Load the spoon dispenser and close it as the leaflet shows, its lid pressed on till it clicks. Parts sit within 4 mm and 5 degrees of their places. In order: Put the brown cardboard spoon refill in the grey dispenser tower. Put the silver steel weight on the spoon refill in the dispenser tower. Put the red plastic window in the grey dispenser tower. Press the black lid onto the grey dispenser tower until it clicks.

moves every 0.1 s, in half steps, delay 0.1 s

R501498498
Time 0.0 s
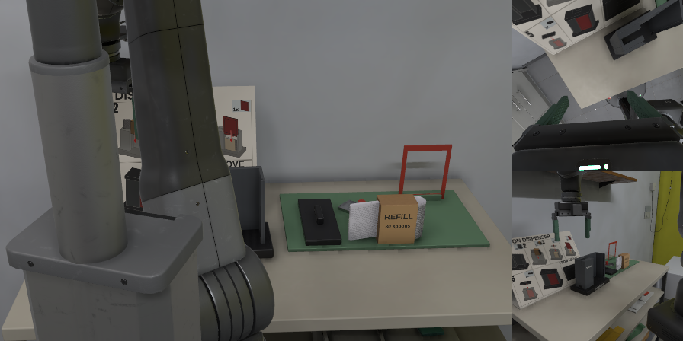C525 R436609513500600500595500470110e471518434

B501497499
B503489496
B506478492
B508467487
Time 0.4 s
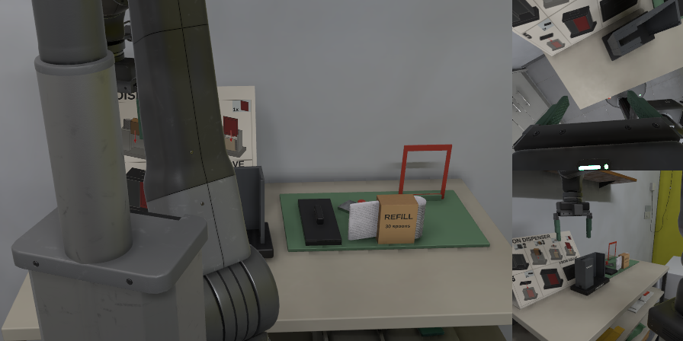C525 R439609513500600500595500470110e474518434

B510457484
B512449481
B514444479
B515440477
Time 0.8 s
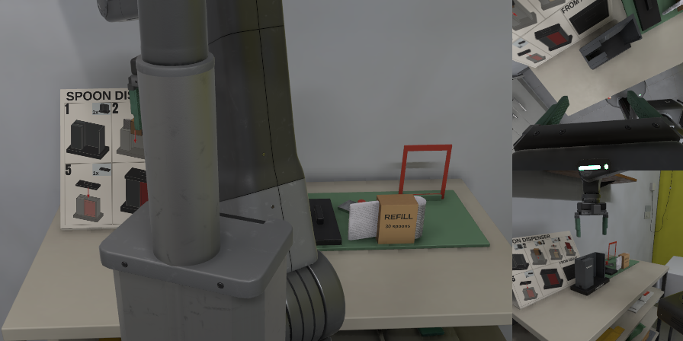C525 R462609513500600500594500465110e494518433

B515438476
R501500498 B515438476
B515440477
B514444479
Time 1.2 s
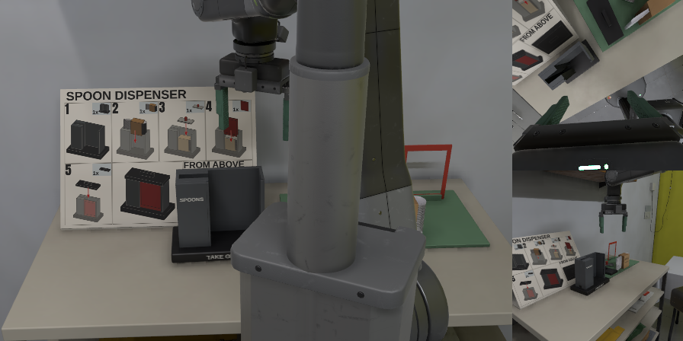C525 R503609512500600500591500458110e524518430

B512450481
B510457484
B508466487
B506477491
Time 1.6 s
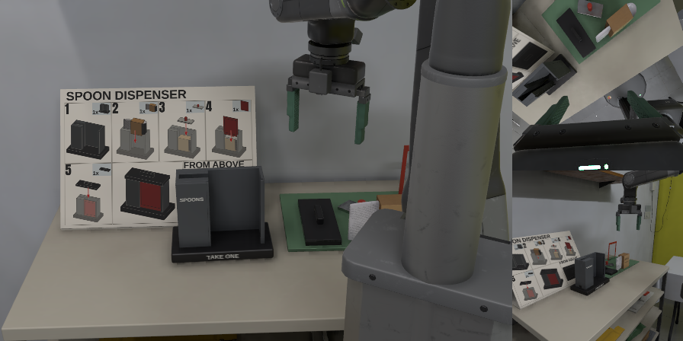C525 R532609509500600500588500453110e549518426

B504488495
hold
hold
hold
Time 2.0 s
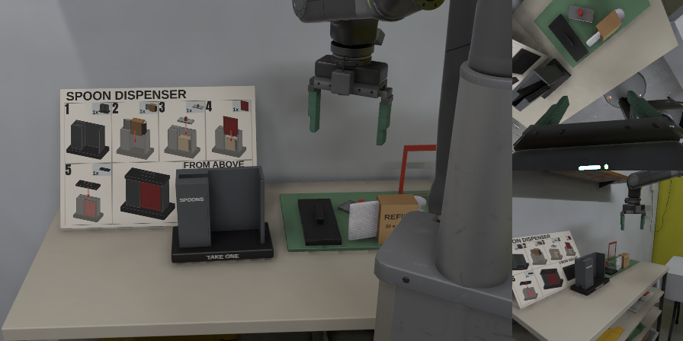C525 R538609509500600500588500452110e557518424

hold
hold
R512514508500506500460
R524530521500514500460
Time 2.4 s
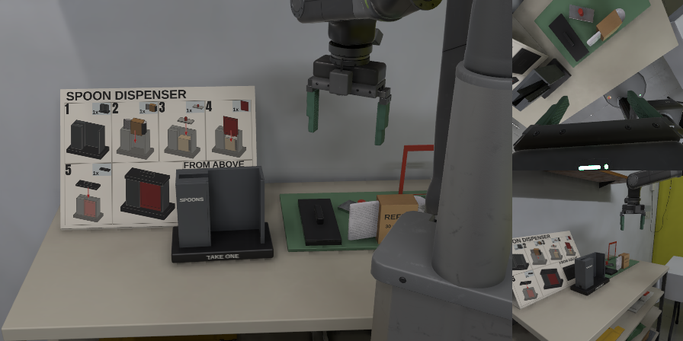C525 R538610509500600500587500451110e557518424

R537546534500528500460
R547556540500542500500
R552562547500550500500
R555564550503554500469
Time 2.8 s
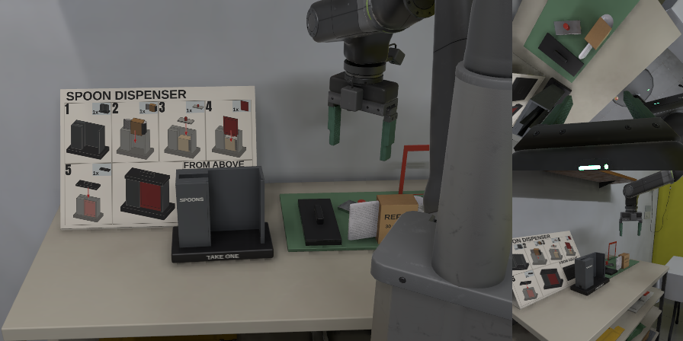C525 R546621517500600499572499431084e556520433

R555564550503554500500
R553564548500552500500
R553566548500552500500
R552566547501552498500
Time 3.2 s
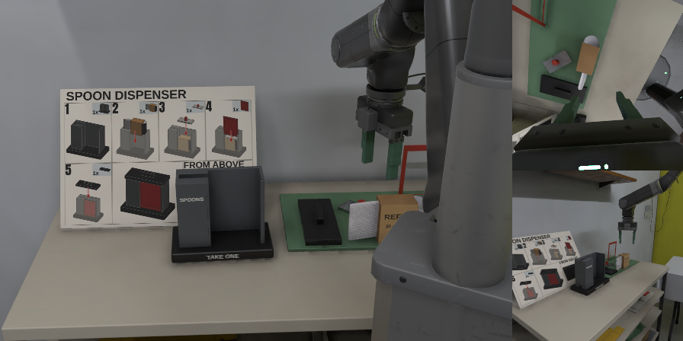C525 R558636528500600499538499408064e557526449

R549562542503546500500
R539556534503538500500
R527542521501524498500
R514528512
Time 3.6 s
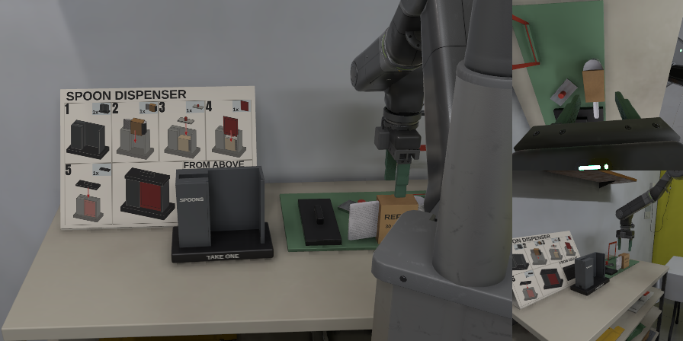C525 R568650538500600499506500400064e560535463

R506514502
hold
hold
hold
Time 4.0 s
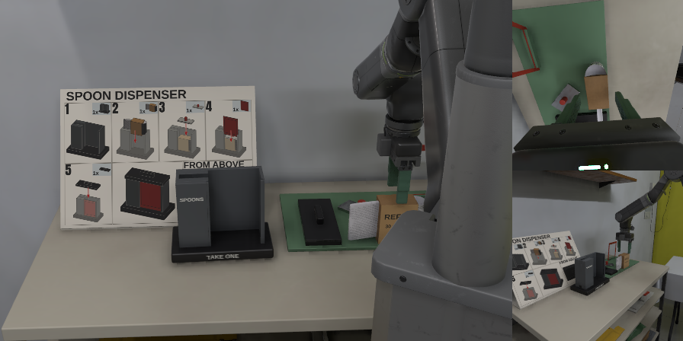C525 R569653539500600500505500400064e560537466

hold
hold
R501496496500502500500
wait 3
R503510497
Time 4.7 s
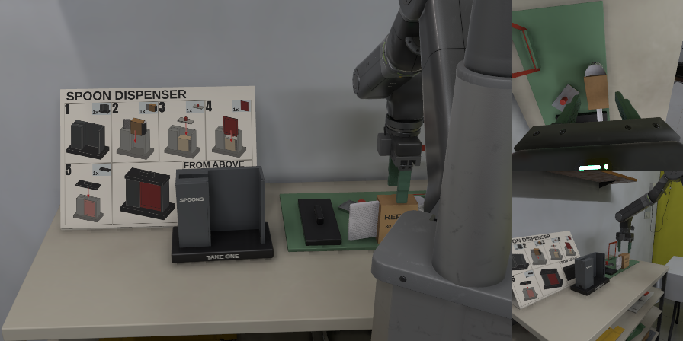C525 R569652538500600500504500400064e560537466

R504524495
R503534497
R501536498502500501500
R501532496
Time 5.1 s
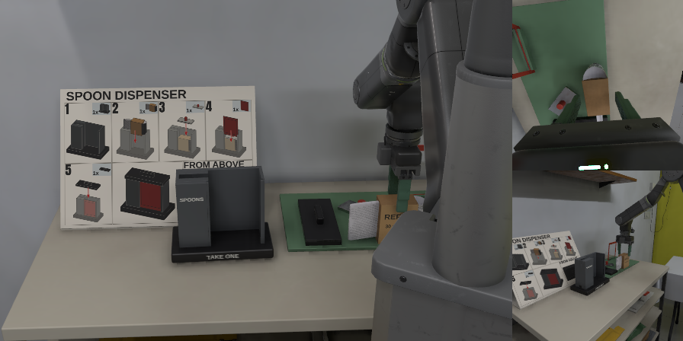C525 R569657538500600500504500400064e560539468

R501524496
R501510498
R501502498
hold
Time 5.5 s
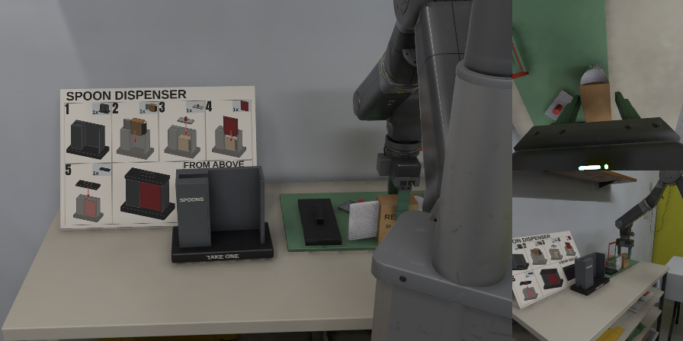C525 R569663538500600500504500400064e560541471

R500498497500500500460
R500498497500500500460
R500498497500500500460
hold
R501498498500500500460
R501498498500500500460
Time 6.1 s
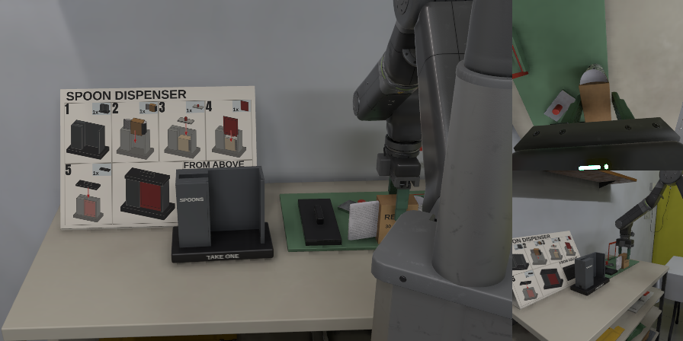C525 R569663538500600500504500400045e560541471

R501498498500500500490
R501498498500500500490
R500498497502500501490
hold
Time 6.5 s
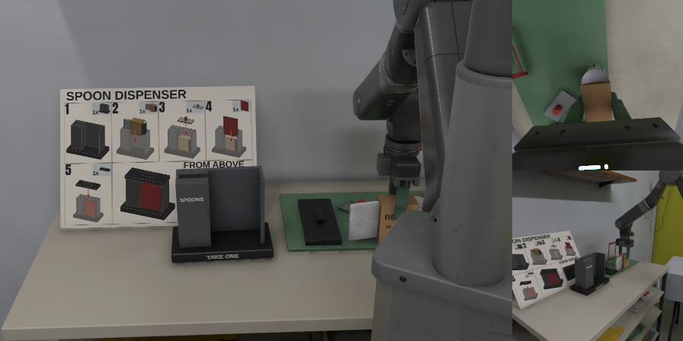C525 R569663538500600500504500400045e560541471

hold
R501498498500500500500
hold
hold
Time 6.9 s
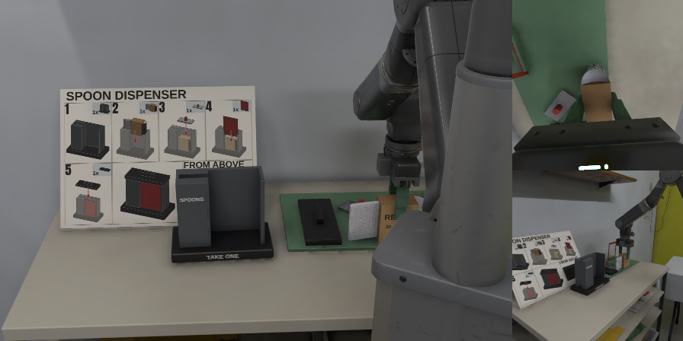C525 R569663538500600500504500400045e560541471

hold
R500474497
R500452497
R501450496
R503462497
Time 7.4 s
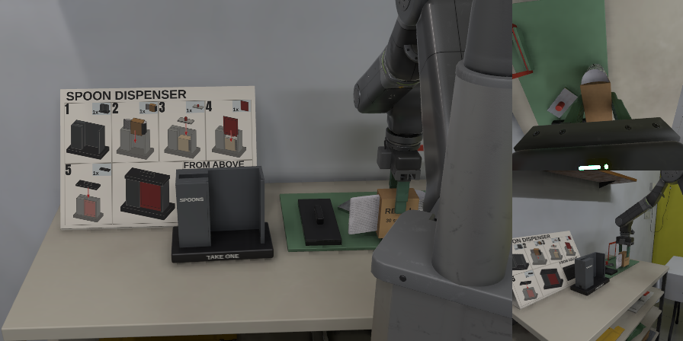C525 R569658538499600500504500400045e560539468

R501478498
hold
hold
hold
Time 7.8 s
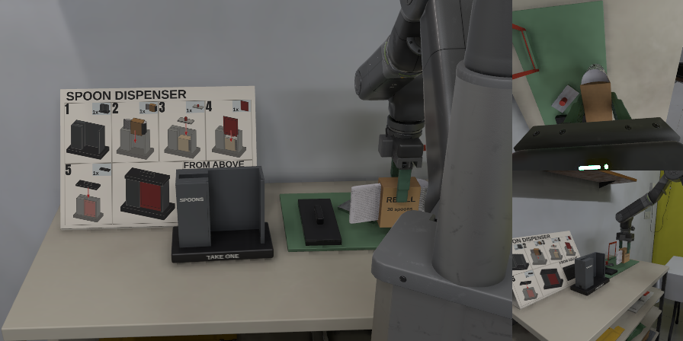C525 R569653538499600500504500400045e561537466

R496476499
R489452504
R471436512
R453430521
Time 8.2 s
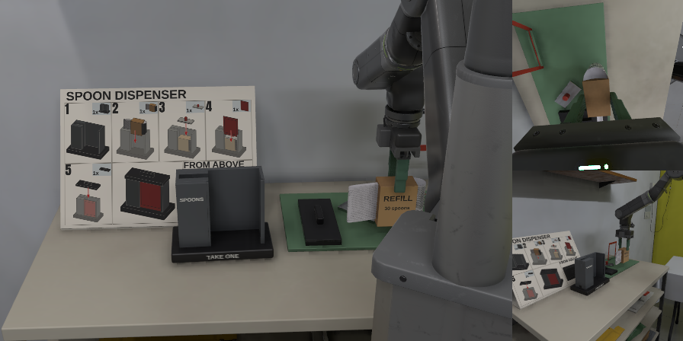C525 R568648539500600500504500400045e560535464

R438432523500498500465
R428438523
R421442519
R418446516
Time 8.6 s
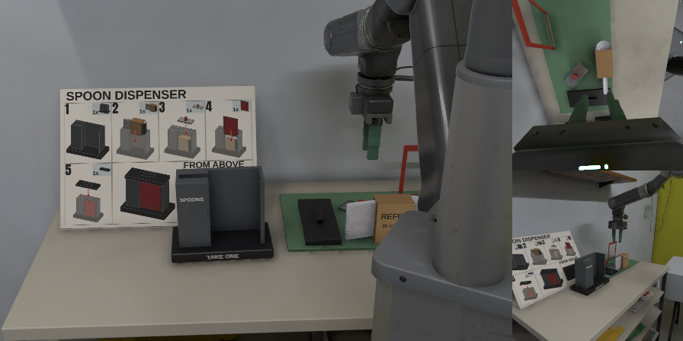C525 R555633544500600500505500400035e555534461

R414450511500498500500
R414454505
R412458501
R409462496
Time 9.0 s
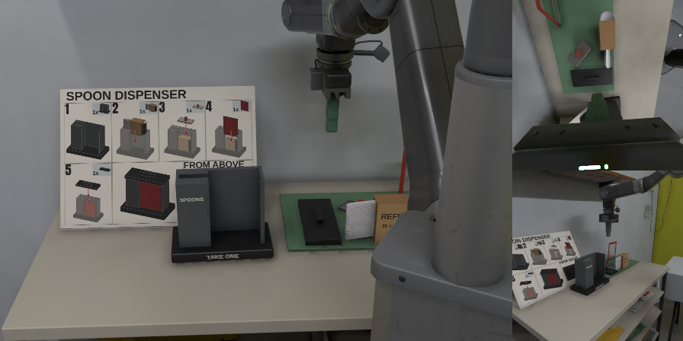C525 R533621547500600500506500400000e547535460

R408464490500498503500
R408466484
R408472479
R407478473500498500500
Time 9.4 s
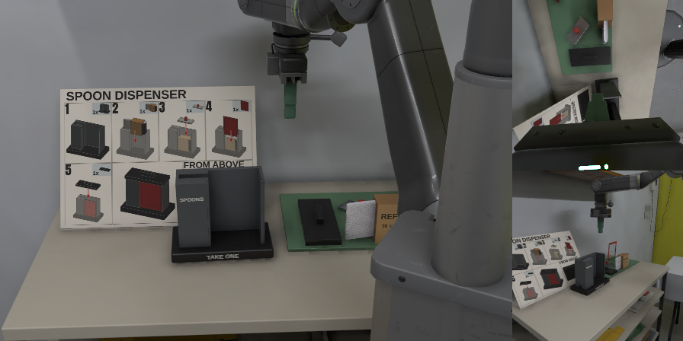C525 R513614545499600500506500400000e539536458

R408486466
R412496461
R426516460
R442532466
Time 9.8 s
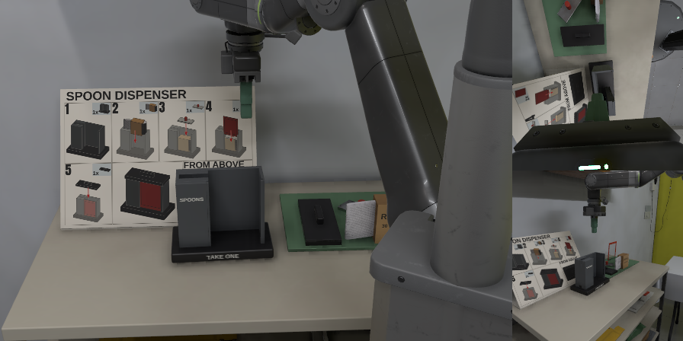C525 R492612538500600500507500400000e531537455

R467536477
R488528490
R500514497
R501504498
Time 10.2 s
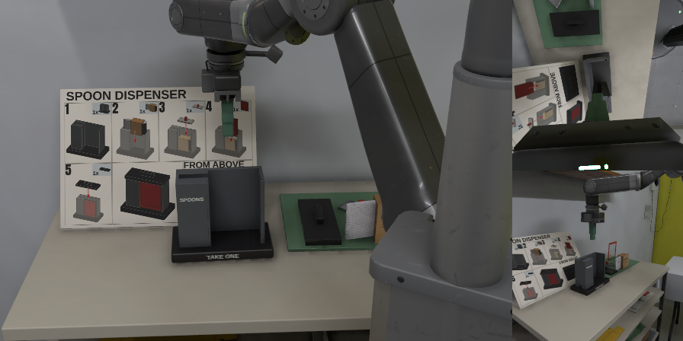C525 R486619534500600500507500400000e527538454

hold
hold
R523506498500498500540
R547518501500500500540
R571526503500502500540
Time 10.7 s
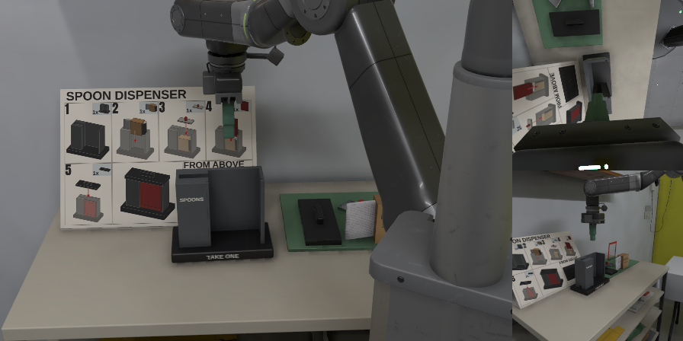C525 R488620534500600500508500400000e528537454

R587530503500500500540
R595532503500500500540
R598532502500502500536
R598532502
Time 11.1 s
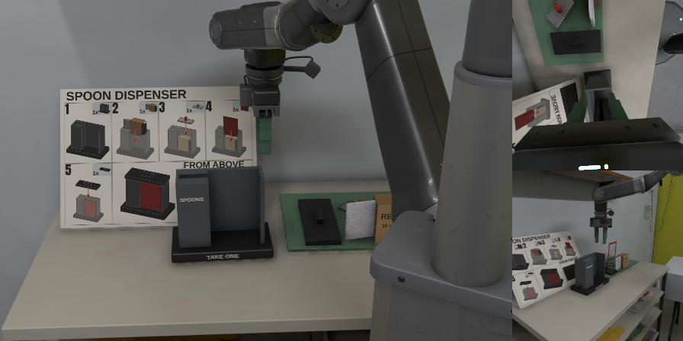C525 R506627535499600500507500400046e535534454

R600532504
R598532505501502498500
R597532504
R597532501
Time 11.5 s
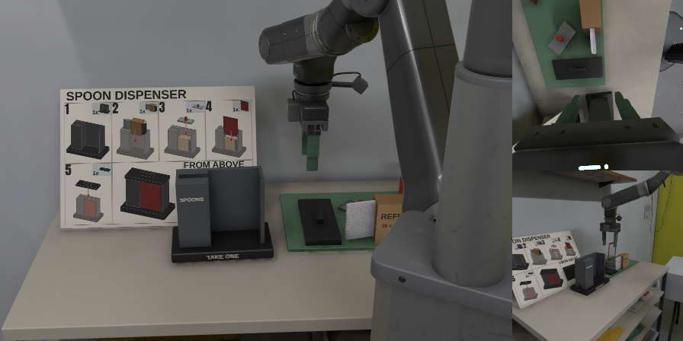C525 R527635537499600500506500400064e544533456

R598532502500502500500
R598534502
R595534503501502498500
R590534503
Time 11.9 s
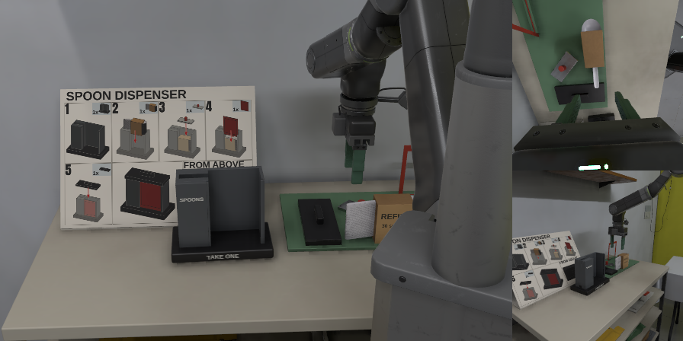C525 R549643538499600500505500400064e552534460

R580534502
R555530500
R531522498
R513510498
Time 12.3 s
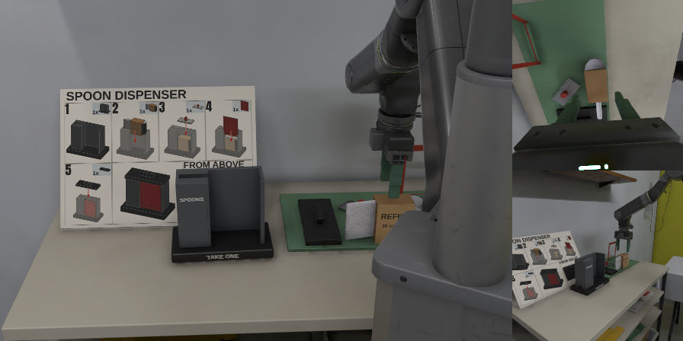C525 R566650539499600500504500400064e559536465

R504502498
hold
hold
R500512497
R498528499
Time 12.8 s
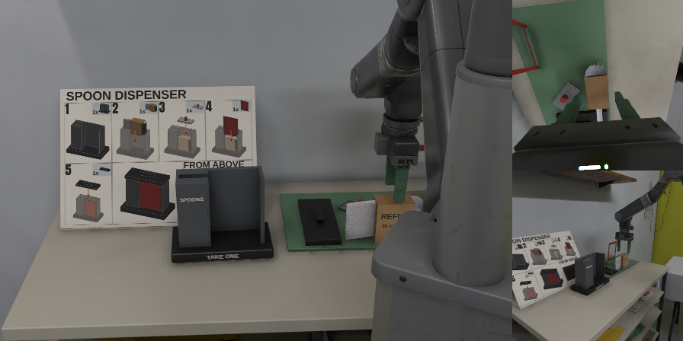C525 R568652539500600500504500400064e560537466

R498536499
R501536498
R501532498
R500522497
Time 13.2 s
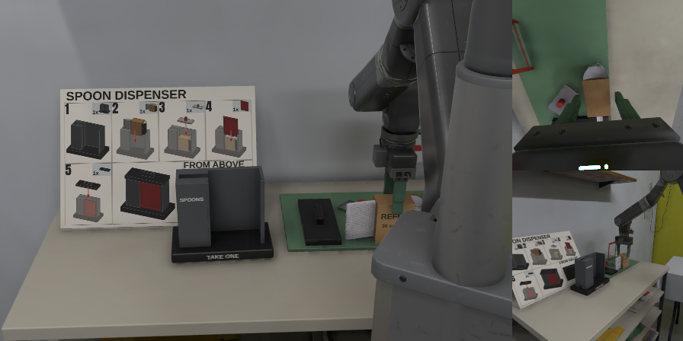C525 R567659539500600500504500400064e559540470

R501510496
hold
hold
R500498497500500500460
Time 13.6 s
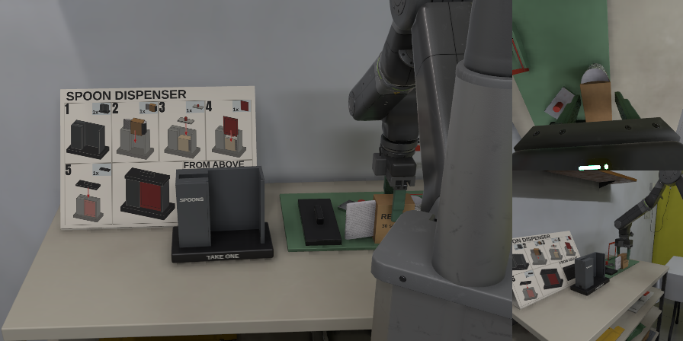C525 R567663539500600500504500400064e559541471

R500498497500500500460
R500498497500500500460
hold
R501498498500500500460
R501498498500500500490
